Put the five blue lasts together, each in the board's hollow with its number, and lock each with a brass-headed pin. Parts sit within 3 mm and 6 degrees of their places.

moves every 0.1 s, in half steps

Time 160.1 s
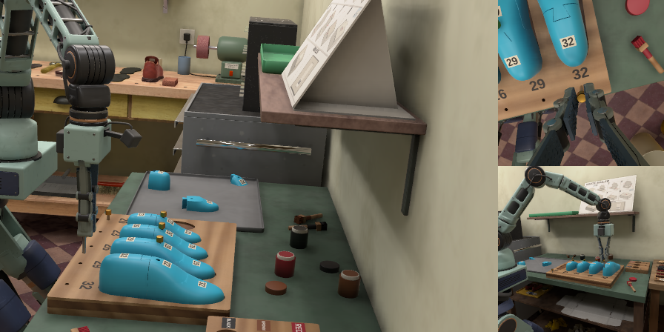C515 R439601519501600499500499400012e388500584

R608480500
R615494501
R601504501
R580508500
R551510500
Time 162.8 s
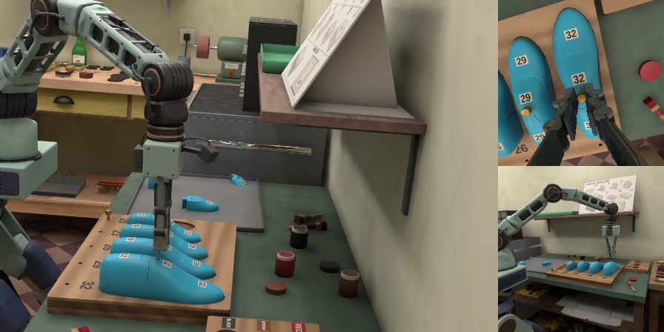C515 R470607519501600500500500400012e407516577

R500524500
R500522500
R500516500
R500512500
hold
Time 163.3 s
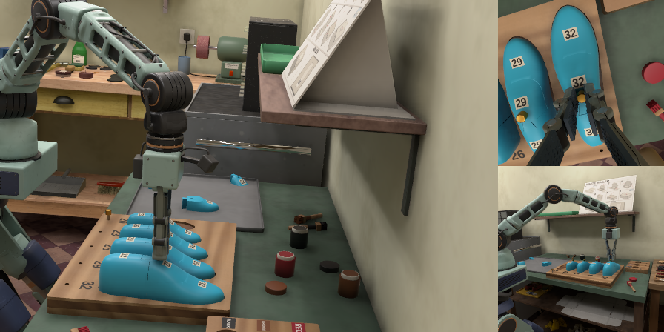C515 R470611519501600500500500400012e407517577

R500508500
hold
hold
R500504500
R500500500500500500510
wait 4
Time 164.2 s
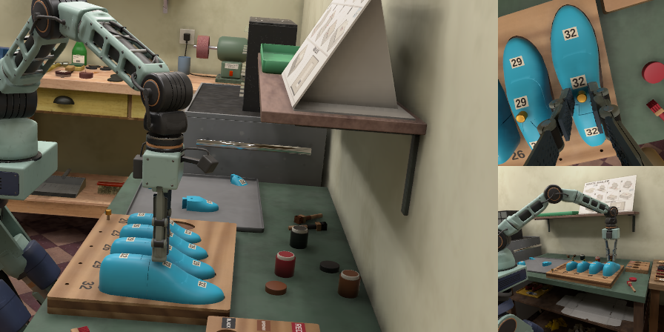C515 R470611519501600500500500400023e407517577

hold
R501486503500498500500
R498474508500496500500
R496466531500486500500
R492468558500474500500
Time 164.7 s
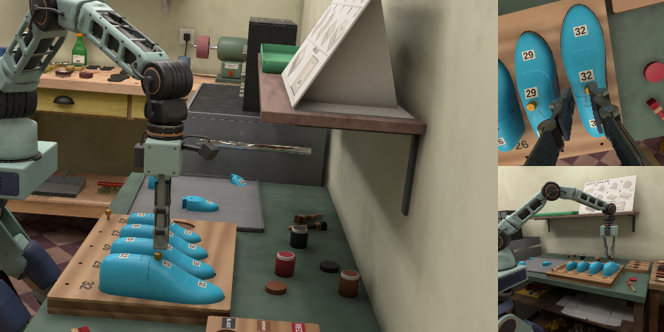C515 R469606523502600500508499400023e406513579

R487472589500460500500
R484484610499450502500
R483492620499444502500
R483498620502444501500
R481504619502444501500
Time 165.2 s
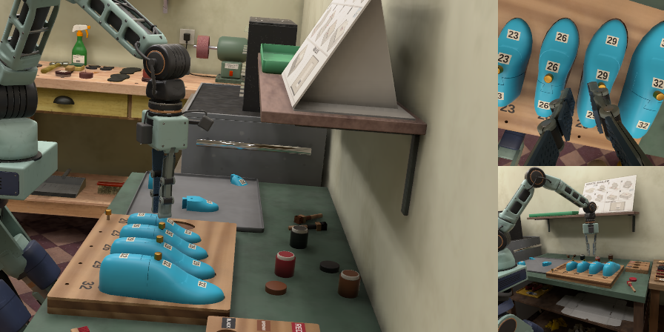C515 R465603554502600499554498416023e396497594

R482508618502446501535e468466540
R483508620502446501500
R484510618502446501500
R484512618502446501500
R483514620501444503500
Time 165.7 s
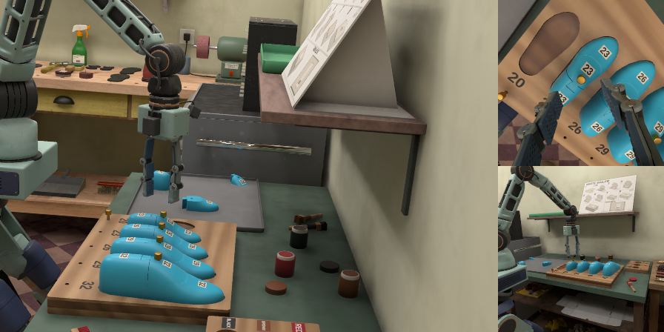C515 R460606587501600499589498454058e389489606

R481512619501444503500
R484512618502446501500
R484512618502446501500
R483514620502446501500
R484512618502446501500
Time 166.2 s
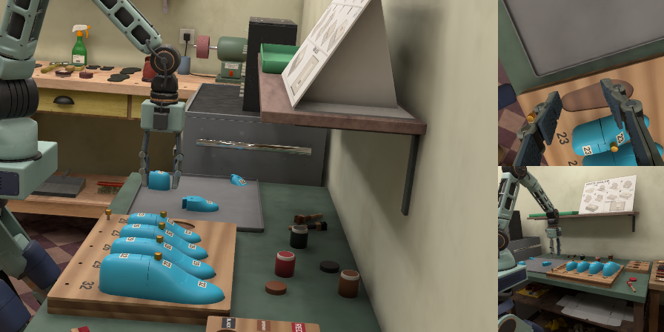C515 R456609620501600499600499505058e386485616

R483512620502444501500
R484512618502446501500
R482514618502446501500
R482514618502446501500
R483514620503444499500e533512509
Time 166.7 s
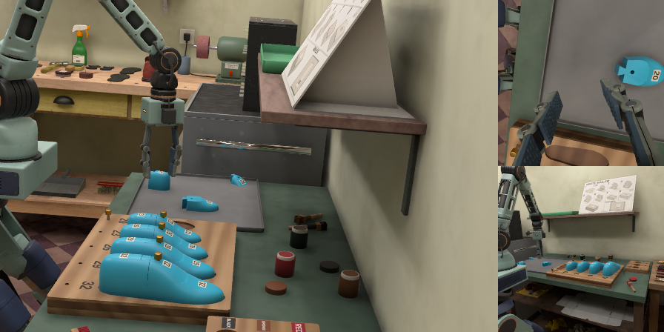C515 R451613653501600499584500555058e390485623

R485514621503446499500
R485516617502446501500
R484516618502446501500
R483518616502448501500
R486518604502452501500
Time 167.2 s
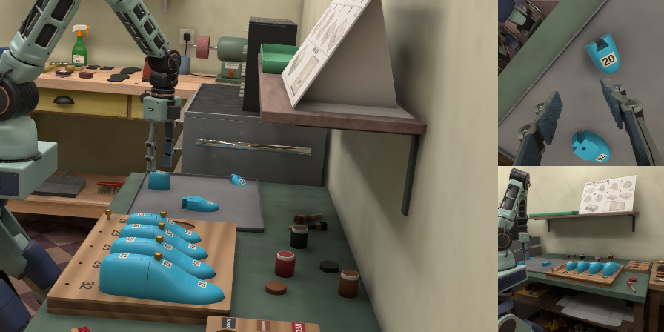C515 R446617685500600500546500589058e404491629

R490518588503458499500
R492516560503472499500
R494512537501484498500
R498506514
R498502504502498501500
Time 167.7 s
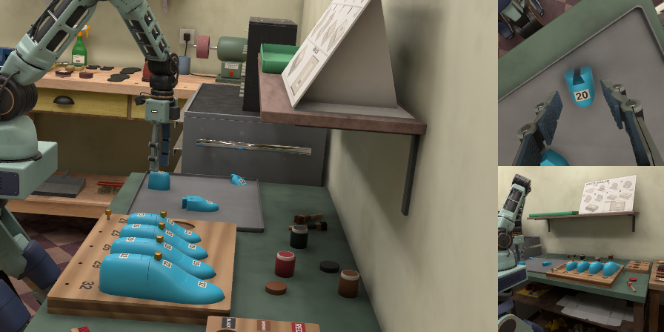C515 R444620697501600500528500596058e412496635

R500500500502500501500
hold
R501502498
R501510498
R500520500
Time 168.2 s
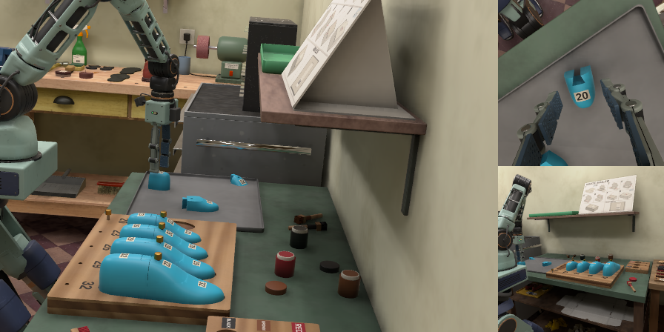C515 R444622697501600501528499596058e413497635

R500532500
R500542500
R500542500
R500532500
R500520500
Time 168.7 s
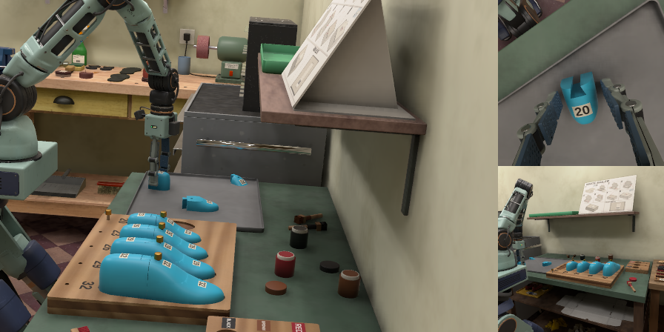C515 R444632697500600500528500596058e418501638

R500510500500502500460
R500506500500502500460
R500504500500500500460
R500502500500500500460
R500500500500500500490
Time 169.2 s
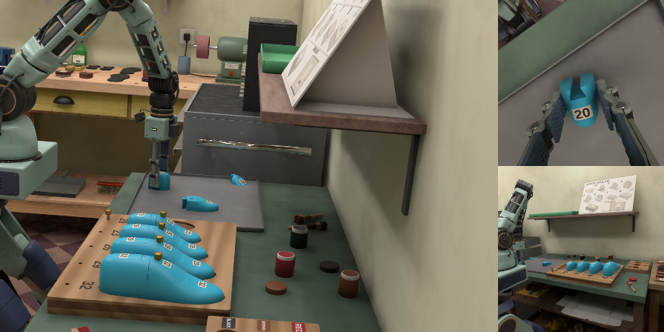C515 R444633697500600500529500596042e419502639

R500500500500500500490
R500500500500500500490
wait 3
R501488498
R500476496500504500500
R501466478501520498500
R503464460500536500500
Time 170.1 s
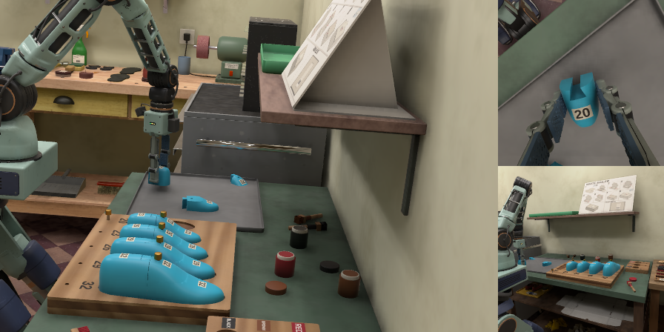C515 R445627694501600501539499592042e415499637

R505468443500550500500
R507476433500558500500
R507482428500564500500
R505486427499566502500
R507490428499564502500
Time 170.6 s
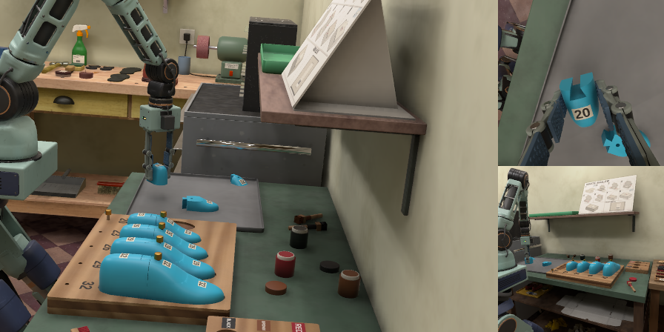C515 R446622675501600501583499556042e403491630

R505492427500564500500
R505494427498564499500
R505496427497562501500
R507496428499564502500
R507496428500564500500
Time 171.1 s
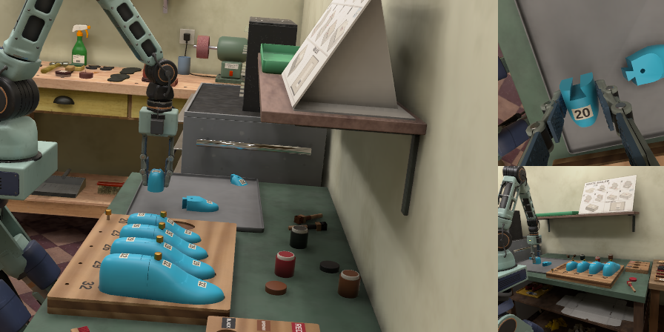C515 R448621655501600501600499498042e395487627

R507498428498564499500
R507498428498564499500
R505498427500564500500
R505498427500564500500
R505500427497564501500
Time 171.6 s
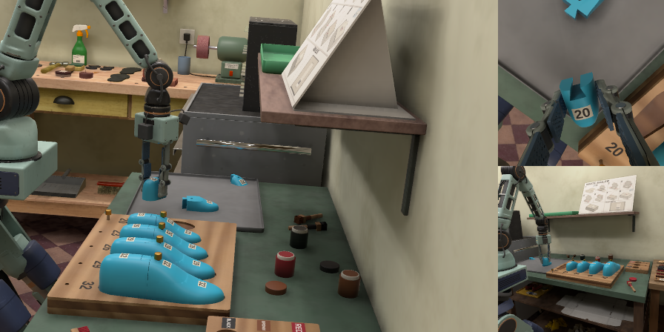C515 R450620635501600501581500441042e391486624

R506500430497562501500
R506500430500562500500
R507500428500564500500
R507502428498564499500
R506504430498560499500
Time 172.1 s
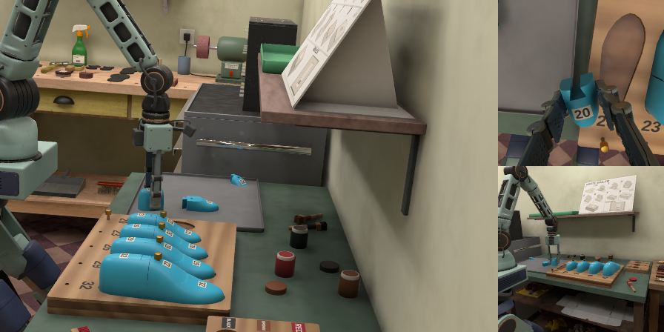C515 R452621615501600500532500405042e391486621

R506504436498556499500
R505506447500546500500
R501508465500532500500
R501508478498520499500
R501504489
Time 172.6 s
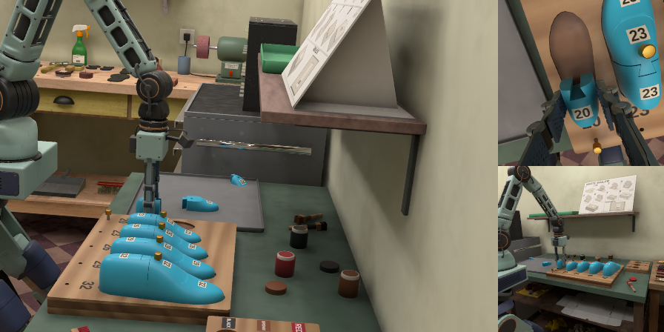C515 R453623604501600500499500400042e394488618

R501500498499502502500
hold
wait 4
R499500502
hold
hold
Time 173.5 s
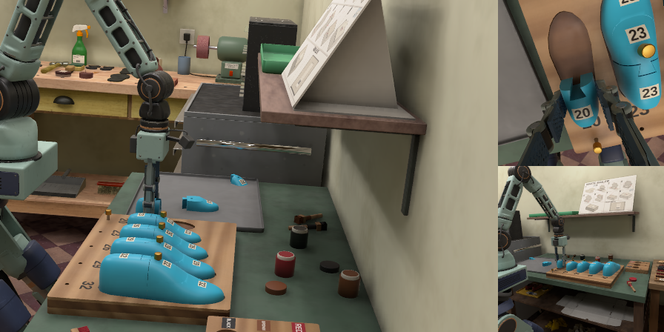C515 R453623605501600499499500400042e394488618

hold
R500508500501500498500
R500516500
R500516500
R500510500
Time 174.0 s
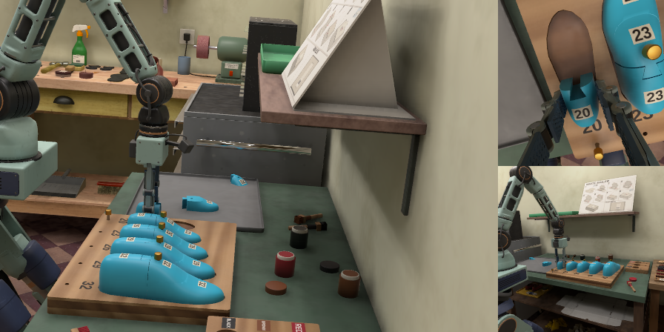C515 R453626605501600500499500400042e396489617

R496506500
R491504500
R494504499
R498504499500500500510
R500502500500500500507
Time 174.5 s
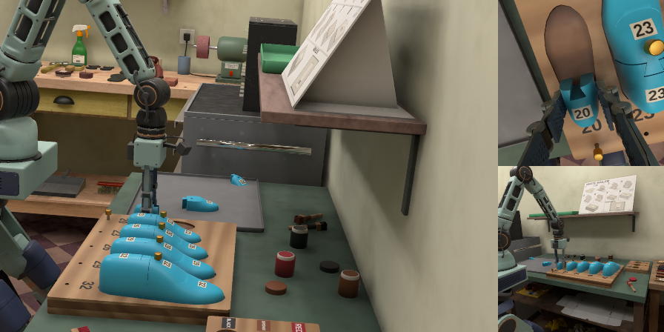C515 R452627605501600500499500400045e396489617

hold
hold
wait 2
R500488500
R499474502
R502452510
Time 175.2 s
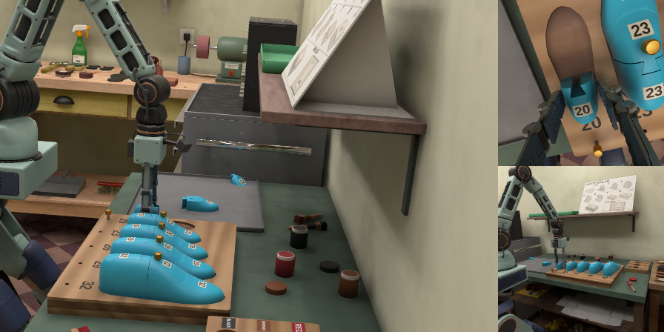C515 R452624605502600500499500400049e394488618

R507438519500498500500
R514442535500496500500
R522458552501494503517
R531482574501494503500
R537502595500492500500
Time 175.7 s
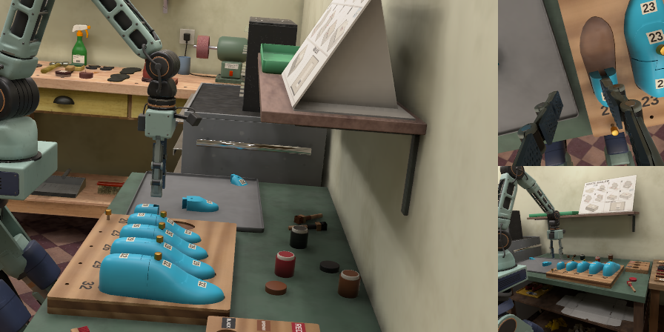C515 R456612617501600500503500400063e389485624

R540520603500492500500
R544530604500492500500
R544538604500490500500e561526515
R540538603501490498500
R534538591503492499500
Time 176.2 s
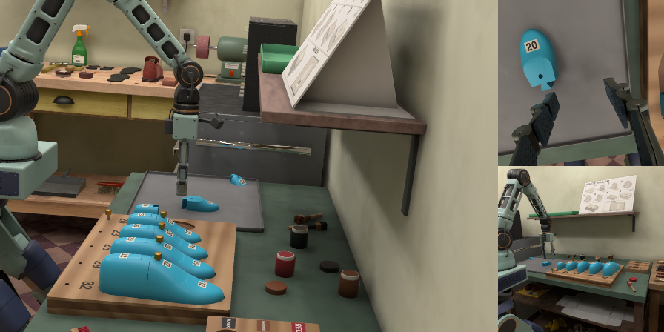C515 R467620645501600499512499401066e404491629

R530534578503494499500
R521528550501496498500
R511520527
R504510511
hold
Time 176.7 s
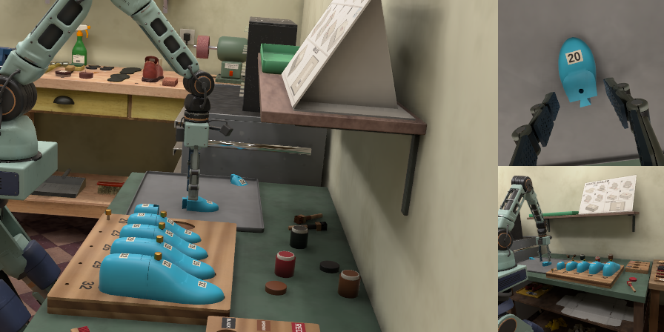C515 R472626658501600500515500401066e412496634

R501500498
hold
R500502500
R498508499
R501516498
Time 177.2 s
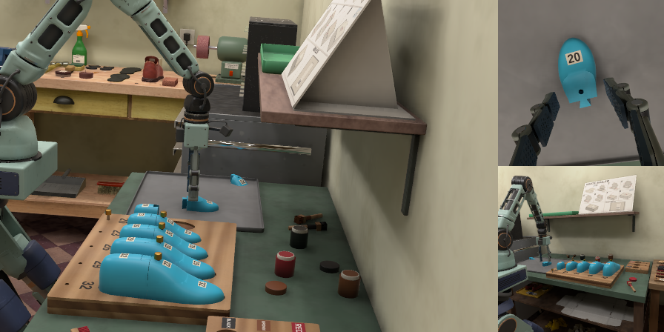C515 R472627658501600500515500401066e412497634

R501522498
R500524500
R500520500
R500512500500500500460
R500504500500500500460
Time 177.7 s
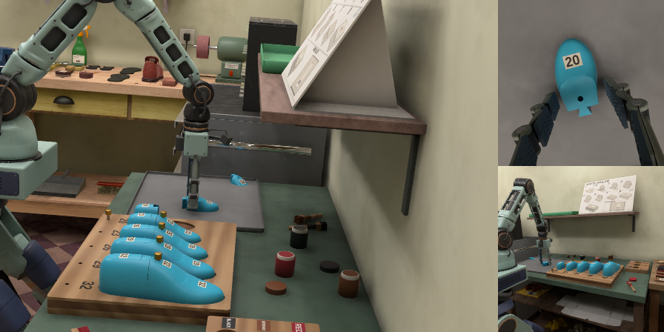C515 R472632658501600500515500401064e416499634

R500502500500500500460
R500502500500500500460
R500502500500500500490
R500502500500500500490
R500502500500500500490
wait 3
R499490497
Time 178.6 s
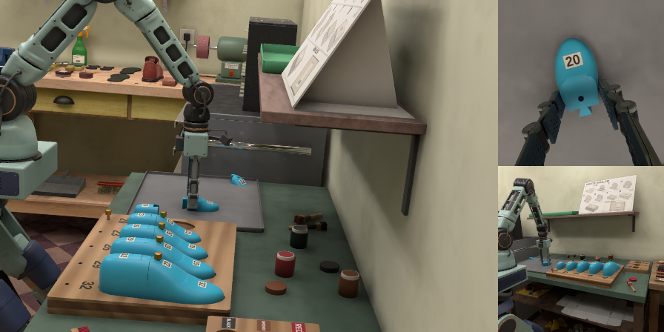C515 R472633658501600500515500401049e416499634

R498476490
R493464468502502501500
R487458443505504503500
R482454416507506503500
R481452400507508503500
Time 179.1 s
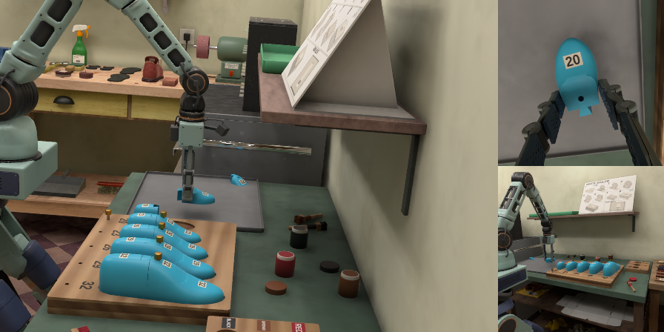C515 R469622643500600504511504401049e407493627

R476456391507510503500
R477458390506510501500
R476462391506508501500
R474466395506508501500
R480476407507508499500
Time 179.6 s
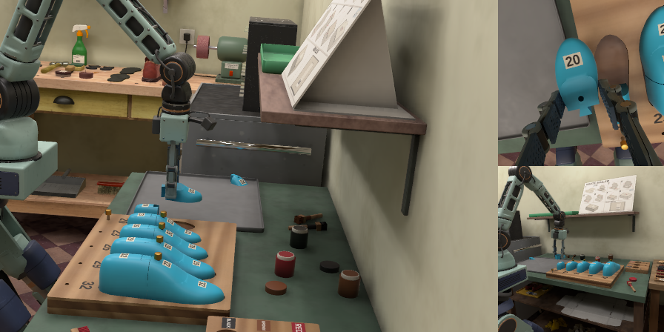C515 R463611614500599511503511401049e395488617

R484486426504506500500
R490500451502504501500
R496510471
R497508488
hold
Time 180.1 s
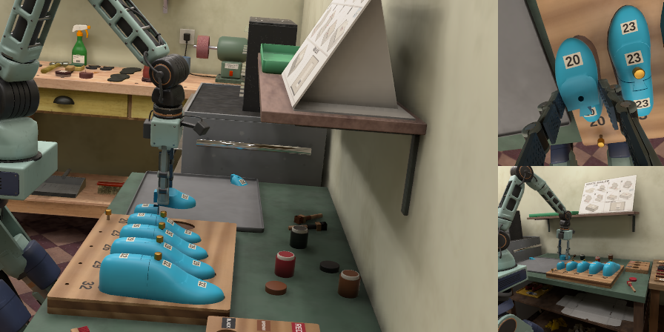C515 R461612604500599513500513401049e393489613

R500500500
hold
hold
hold
R500506500501502498500
R500514500
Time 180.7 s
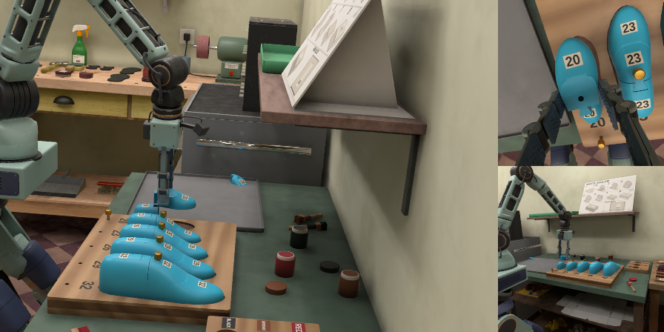C515 R461613604501599513500513401049e393489612

R500514500
R500510500
R499504497
R499502497
R501502498496500500500
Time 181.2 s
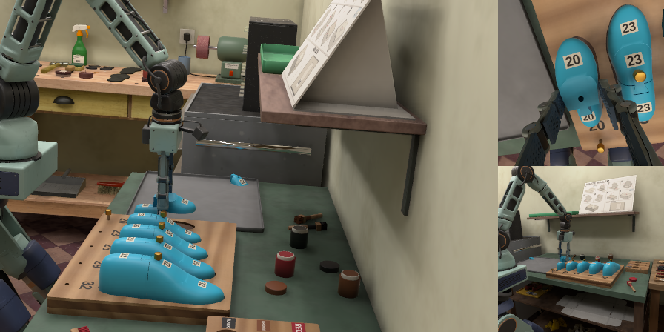C515 R461615603501599513500513401049e394489612

R502504501491500500500
R500504504487500500500
R499504506485500499500
R500504504485500499500
R501504503489500499500
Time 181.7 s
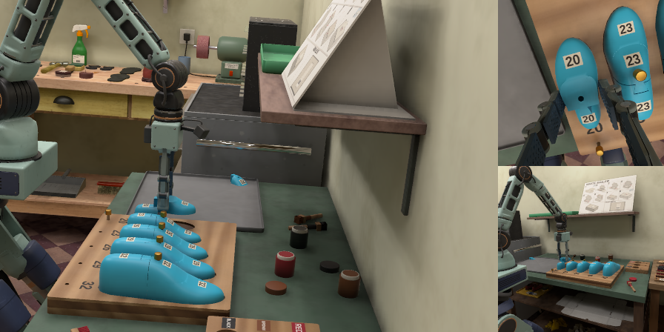C515 R461616604501600501500501400049e395488616

hold
hold
hold
hold
R497516501498500499500
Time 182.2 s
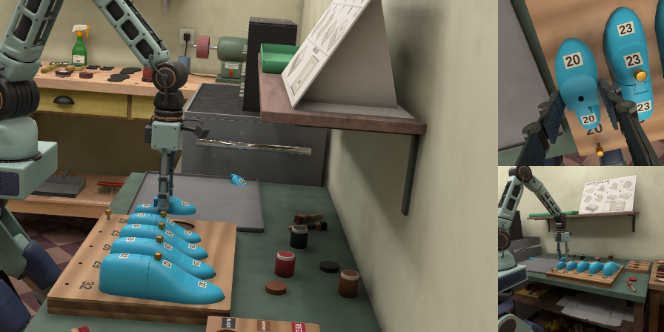C515 R461617604502600500500500400049e395488617

R497532501
R500538500
R498536499
R497526501
R499516502
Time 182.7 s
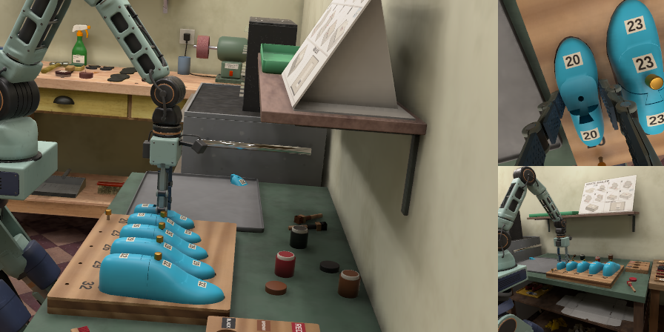C515 R460626605502600499500499400049e400491615

R502510501
R502508501500500500510
R500504500500500500508
hold
hold
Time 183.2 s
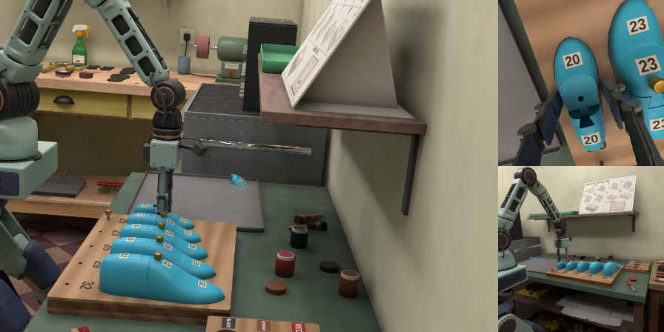C515 R461627605502600499500499400058e401492615

hold
hold
R500488500
R501474503
R505454513501502498500
R511440529499504497500
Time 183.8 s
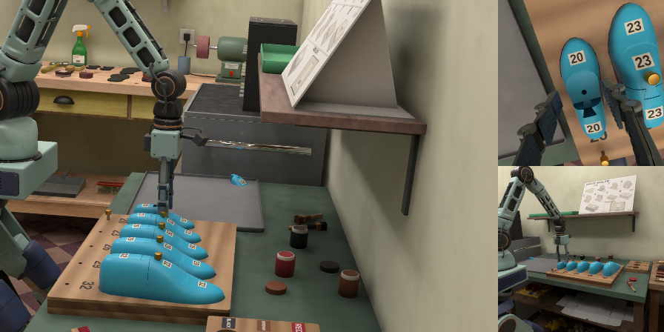C515 R461620607503600499499499400058e398490617

R519440553499508497500
R526448576499512497500
R531466594501514498500
R535478605502514496494
R538492608502516496500
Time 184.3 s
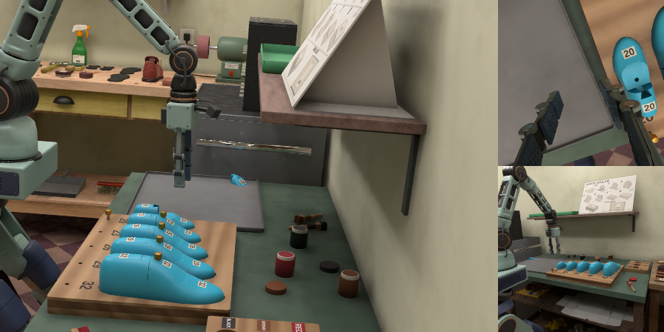C515 R469609631506600498487499401052e394487626

R539498611503516495500
R539506611503516495500e533514524
R539510611503516495500
R539514611504516495500
R539514611505516494500
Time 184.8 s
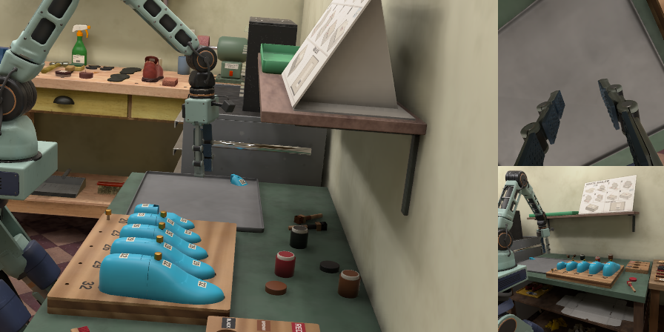C515 R479611662509600499471502404052e404491635

R538516608505516494500
R538518608504516495500
R539520611506516496500
R539520609507516494500
R538522608507516494500
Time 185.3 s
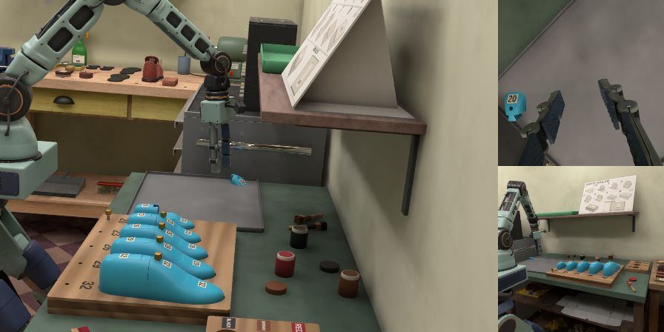C515 R490616692513599502457508410052e415501649

R537524610507516494500
R538526608506516496500
R537526604506514496500
R533528590504512495500
R525528574504510495500
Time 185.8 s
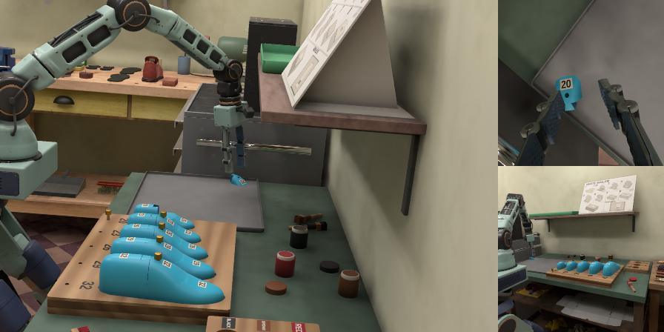C515 R499624719516599504445512417052e424516666

R517526548504508495500
R511520523504504497500
R505510509
hold
R500500500
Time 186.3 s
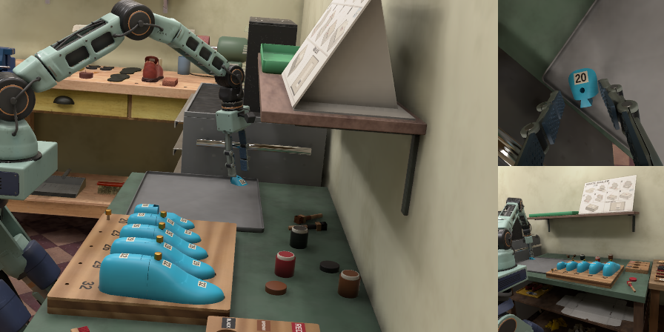C515 R501627724517598506443515419052e426522671

hold
hold
R501506498
R500512500
R500520500
R500520500
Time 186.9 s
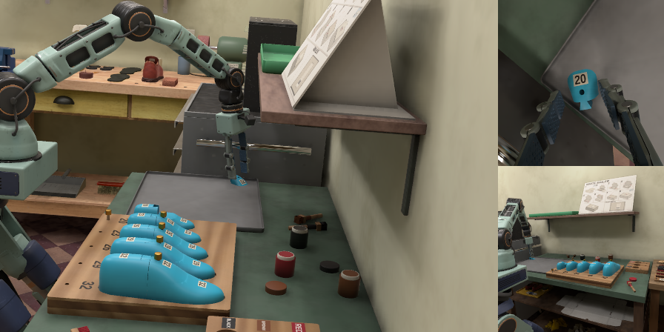C515 R501630724517598506443515419052e426523671

R500516500
R500510500
R500506500
hold
hold
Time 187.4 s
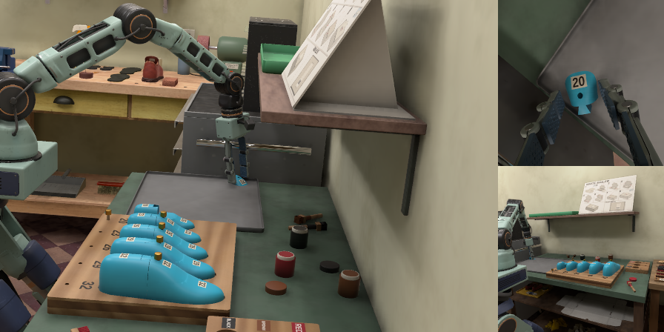C515 R501632724517598506443515419052e427524672

R500498500500500500474
hold
hold
hold
hold
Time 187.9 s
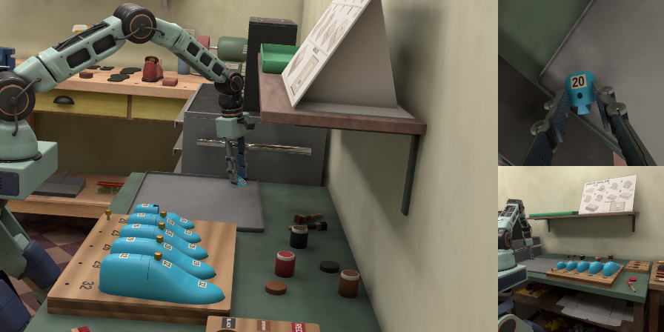C515 R501632724517598506443515419034e427524672

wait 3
R497490496
R495482487500498500500
R488476464500494500500
R480478440497490501500
R471476416496488503500e483444441
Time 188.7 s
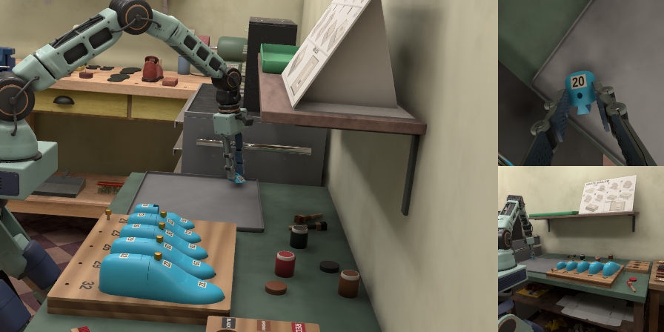C515 R498628717517598506447514416034e424517666

R464478397495486502500e478440430
R461478389495484502500e471440429
R460478388496482503500e467446434
R461478386496482505500e464452435
R461480386494484504500e464458436
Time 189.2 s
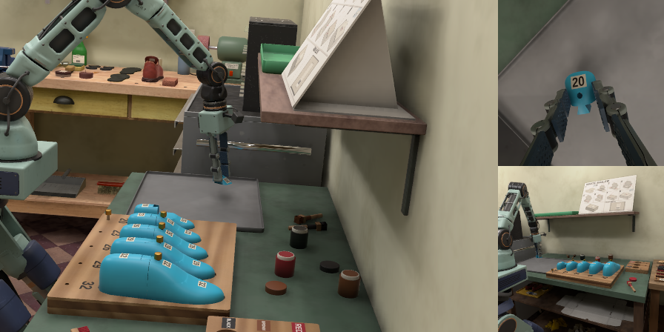C515 R488622687516599505461511409034e416501647

R461482389495484502500
R461482389495482502500
R461480389496482505500
R461482389496484505500
R462484387495484502500
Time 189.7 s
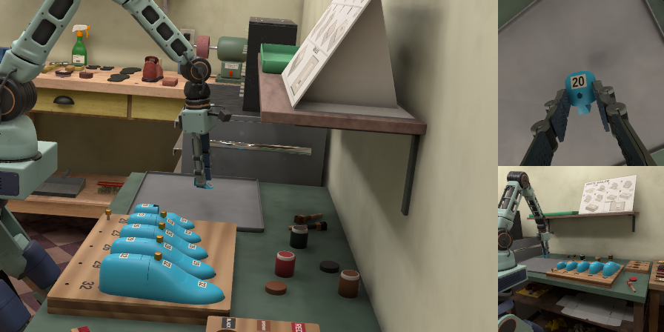C515 R478617657514599503476507403034e404491632

R461482385495484502500
R461482386496482503500
R461484386496482503500
R461486389495484502500
R462486392495484502500
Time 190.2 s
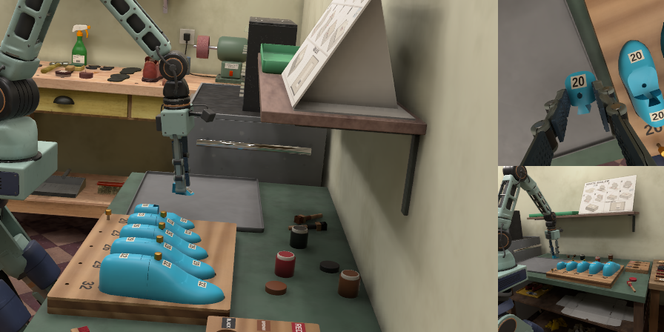C515 R467612625512599502491503400034e391486622

R465490400495484502500
R471494416496486503500
R481500442497490501500
R488504464
R494504484497498501500
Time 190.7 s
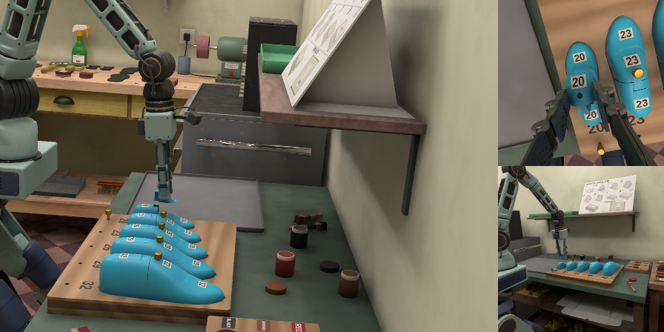C515 R460611605512599501502501400034e386485618

hold
hold
R500508500
R500514500
R500514500
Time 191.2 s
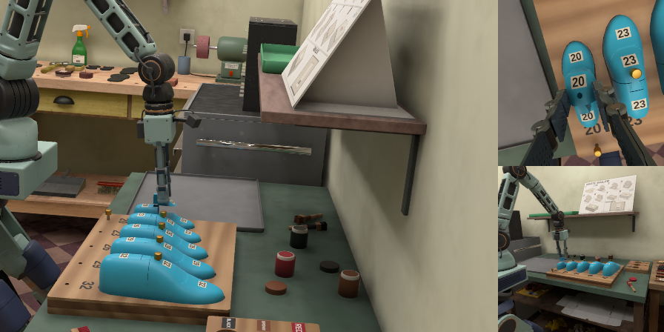C515 R460613604511599500503500400034e388485618

R500508500
R499504502
hold
R501502503504498500500
R503504499509498500500
